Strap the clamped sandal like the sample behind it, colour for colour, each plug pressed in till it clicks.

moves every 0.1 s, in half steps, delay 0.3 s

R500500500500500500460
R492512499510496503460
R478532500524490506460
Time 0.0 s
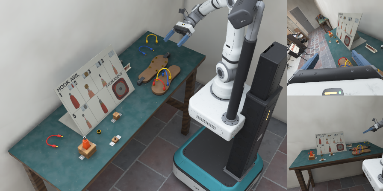C547 R535801629433539436445532577110e606718604

R467550509539486509460
R464560521551486510460
R465564531559484513460
R467562536561482511460
R469558540560480509462
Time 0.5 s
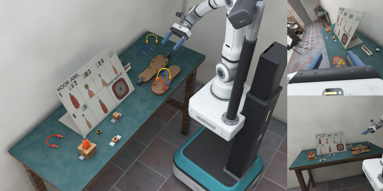C547 R529810631436550442437509577077e603718607

R469554540560480509500
R471550544560478507500
R472548546560476505500
R472544548558476503500
R472540550558474503500
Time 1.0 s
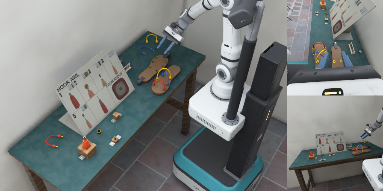C547 R521825641440571463425466557032e598719611

R472534552558474501500
R474528554558474499500
R474524554556472496500
R474520554557472494500
R474516556557472492500
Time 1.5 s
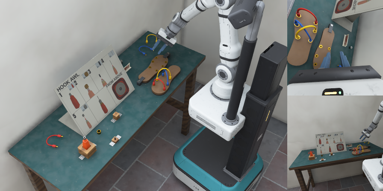C547 R514835655444582490417446514030e592721614

R472510556557472490500
R474506556557472488500
R474502556555474488500
R476496550551476488500
R481494543543480489500
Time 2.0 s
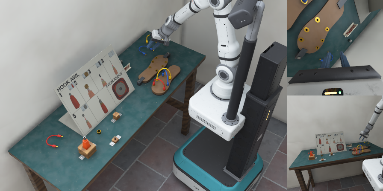C547 R507839669449584519416457466030e585723617

R481492535537484491500
R483496533535486489500
R481510535537484483500
R481520533533486483500
R486526519519492489500
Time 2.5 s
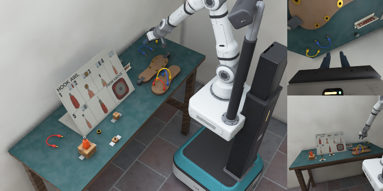C547 R502838680452578541422484439030e580725619

R496520506
R500512498
hold
hold
hold
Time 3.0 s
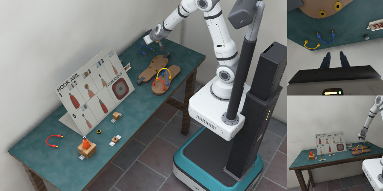C547 R499843685455574550426500433030e573728622

R498540506500498500500
R495580514500496500500
R495598514
R497584510
R502562504
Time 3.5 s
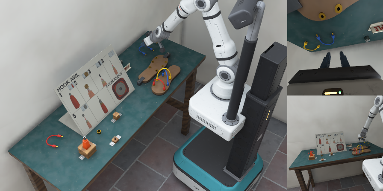C547 R499851686455574549427500432030e568732626

R500546502
R500526500
R500512500
hold
R502502500500500500470
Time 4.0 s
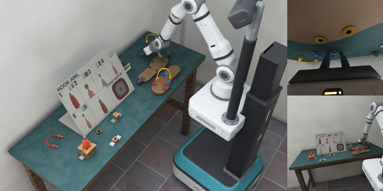C547 R498866687455574549427500432030e558740634

hold
hold
hold
hold
hold
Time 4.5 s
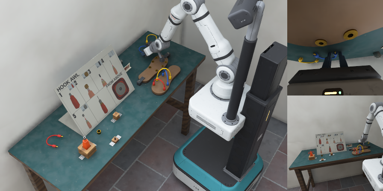C547 R499866687454574550427501432014e558740634

hold
hold
R500470500
R500436500500502500500
R506414502502512504500
R510420507499524508500
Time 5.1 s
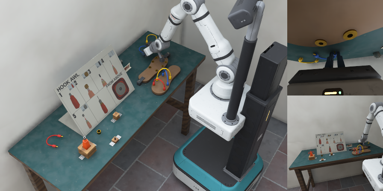C547 R499865687455574549427500432011e560739633

R519444516497540514500
R528468524495552518500
R536486529493560515500
R540494531491560511500
R542496529491560509500
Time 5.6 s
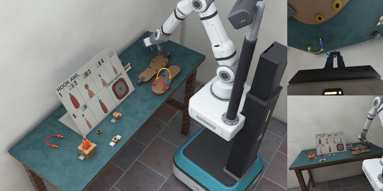C547 R502848690462571559412492453011e568731625

R542496529492562505500
R540494529490562501500
R538496527488562497500
R538498525490562493500
R534500521493562489500
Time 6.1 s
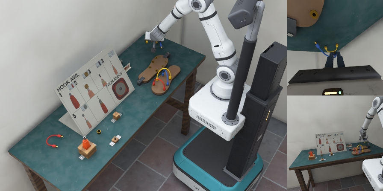C547 R512847698492574566401484506011e566732626

R529508518495560484500
R525522514495556482500
R515554509497544484500
R510578505499530488500
R504574500501514492500
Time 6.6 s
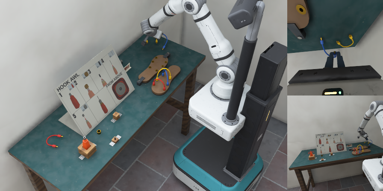C547 R520848703534577555418496557011e557741633

R502554500
R500526498
hold
R500500500
hold
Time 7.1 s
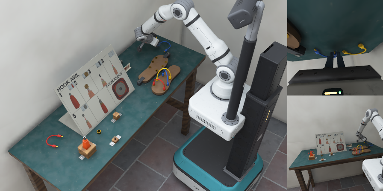C547 R522863704546574549426501567011e547752639

hold
hold
R500508500
R498516500500502500500
R498518500
R500510500
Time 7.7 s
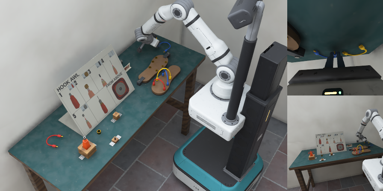C547 R522863704545574549426501567011e547753640

R502504500
hold
hold
R500500500
hold
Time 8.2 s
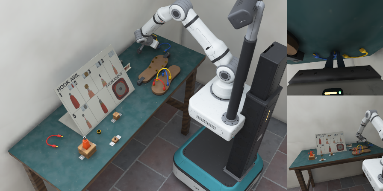C547 R521866704546574549427501568011e546754640

hold
hold
R500500500500500500516
hold
hold
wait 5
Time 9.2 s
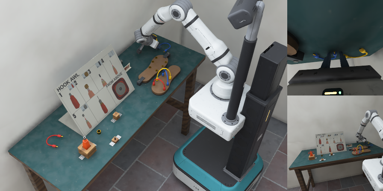C547 R521866704546574549427501568027e546754640

R491482491500500500503
R477466484502498502500
R463460491509492511500
R457468507514486521500
R452480522515480535500
R452492528515474545500
R455500517506472553500
R460506497496470554500
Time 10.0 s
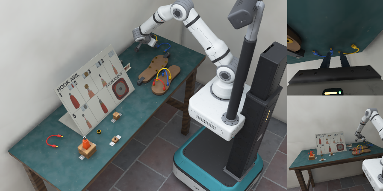C547 R513859704534575557423488562030e549748635

R470512472482472551500
R484516453470474548500
R506512448461480543500
R527504458455486541500
R539488483455492541500
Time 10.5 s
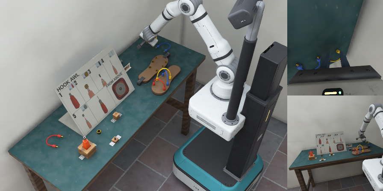C547 R503860703485581556423455545030e560740635

R546474506457496543500
R553466512453500540500
R554464508449498536500
R548466500446492524500
R543470491443484514500
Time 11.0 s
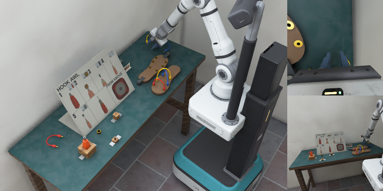C547 R511858697449583522438447558030e577735642

R543474487442480503500
R551482486444476494500
R565490487447476482500
R571500489454478476500
R548518496471484482500
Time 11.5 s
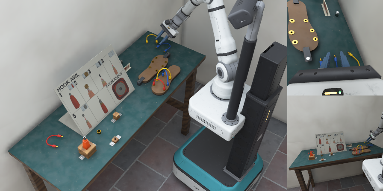C547 R525849696440574471436476573030e585739654

R520532502
R502526500
hold
hold
hold
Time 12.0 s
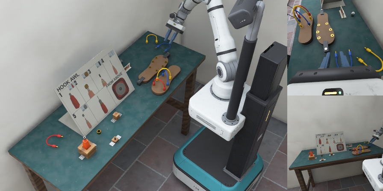C547 R535853695453572449426500568030e585747663

R492522495500498500500
R487544489500496500500
R485554487
R489546489
R496534494
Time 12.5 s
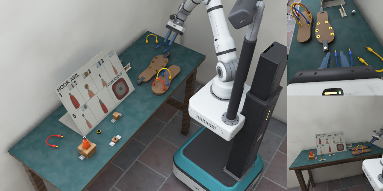C547 R534856694453572448426500567030e584749665

R498524498
R500514500
hold
R500504500
R500504500500500500470
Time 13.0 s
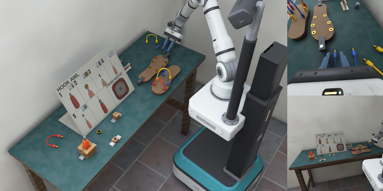C547 R532866692454572448425500566030e581753668

hold
hold
hold
hold
hold
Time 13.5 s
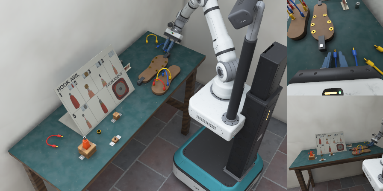C547 R532866692454572448425500566012e581753668

hold
hold
R500468500
R498434500502498502500
R496418494515490511500
R493432487528482522500
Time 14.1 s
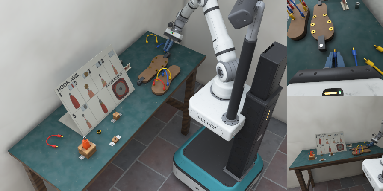C547 R532864692454572448425500566011e582752667

R487456483540474529500
R485476481544470531500
R483490481546468532500
R484492479548468530500
R484492479548466528500
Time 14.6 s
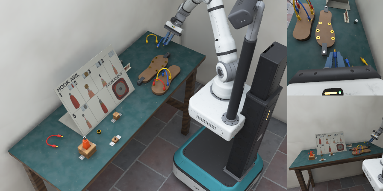C547 R530850689448574459418469548011e585740654

R486490477548464526500
R486492479548462524500
R484492477548462524500
R484492477548462522500
R484492477549460520500
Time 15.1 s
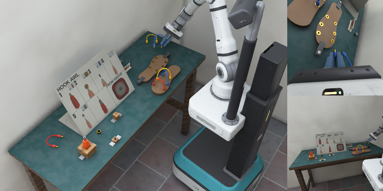C547 R526848684439575473422438502011e587733645

R484490475549458520500
R482490475549458518500
R482492477549458516500
R482492475549458516500
R484492475547456514500
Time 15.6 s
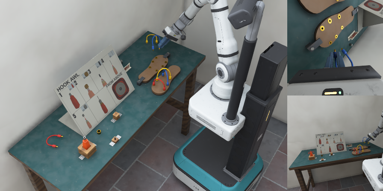C547 R522846677433573483443436449011e587730638

R484490475547454514500
R482490473545454512500
R482490473545454512500
R480490472543452511500
R482494473541450511500
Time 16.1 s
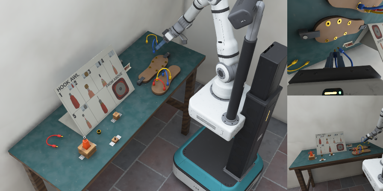C547 R517844671430571486478461410011e587727633

R482506473539452511500
R482520475535456509500
R489534483522472506500
R494540494
R502530500
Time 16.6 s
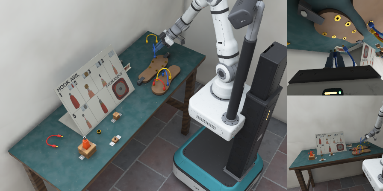C547 R512844664430569482521496402011e584728632

hold
hold
R500498500
hold
hold
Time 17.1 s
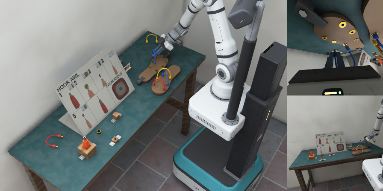C547 R512850663430569481525500403011e581730636

R500512500
R500526500
R500532500
R500526500
R502520498
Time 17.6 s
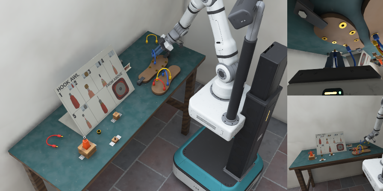C547 R512853663430569481525500403011e579731637

R500516500
R500514500
R500512500
hold
hold
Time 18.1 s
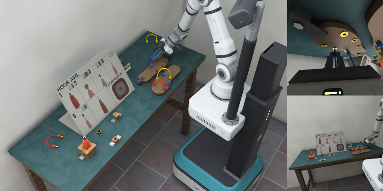C547 R512858663430569481525500403011e577734641

hold
R500510500
R500518500
R500522500
R500524500
R500520500
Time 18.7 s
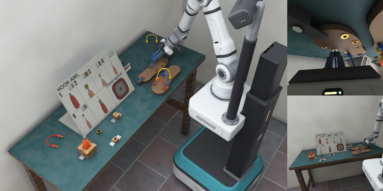C547 R512859663430569481525500403011e576736643

hold
hold
hold
R498508500
R498500500
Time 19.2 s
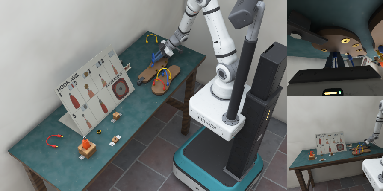C547 R512861663429568481525500403011e575737644

R498498500
hold
hold
R498498500500500500516
R498500500
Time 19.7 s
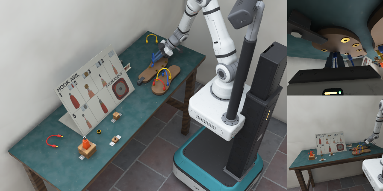C547 R512861663430569482525500403011e575736643

hold
hold
hold
hold
hold
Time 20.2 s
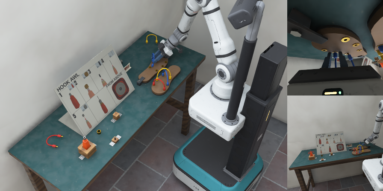C547 R512861663431570482525500403027e575736643

R516482503
R528468504500500498500
R535464493501498492500
R530472474501496484500
R510474453505492482500
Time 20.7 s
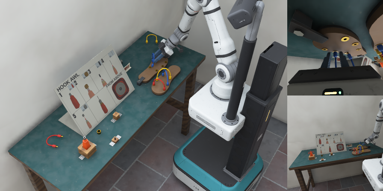C547 R514857664431570482525500403027e578734641

R493476439507490485500
R482486448505490490500
R482494469502494496500
R489500487502496500500
hold
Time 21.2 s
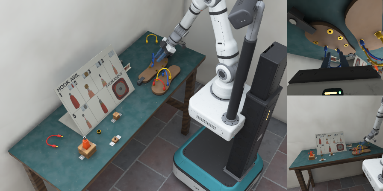C547 R516851653441578481531500405027e582727628

hold
hold
R488510495509500513500
R479520490516500523500
R479528490515500519500
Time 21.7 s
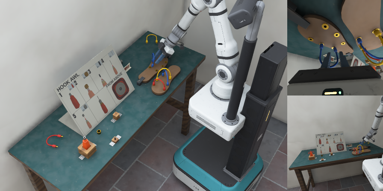C547 R515852651441578481533502406027e582727627

R482526495
R486520497
R490512497
R496506500
hold
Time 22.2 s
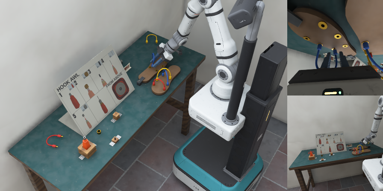C547 R510857649433573487532513406027e576730631

R500500500
R500498500500500500473
hold
hold
R500500500
hold
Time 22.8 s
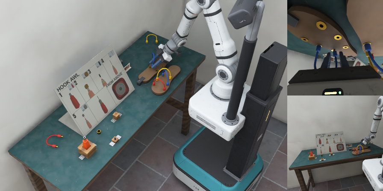C547 R510858649433573487532513406026e575730631

hold
hold
hold
R505488492497488492500
R509478487495476484500
R520480479497472482500
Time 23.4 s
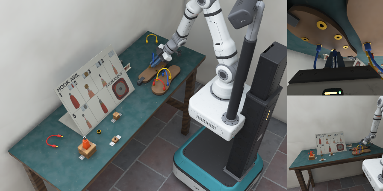C547 R510858649433573487532513406011e575730631

R528492470497474482500
R526500472497476484500
R520504479497480486500
R511506489497488490500
R504502494498494496500
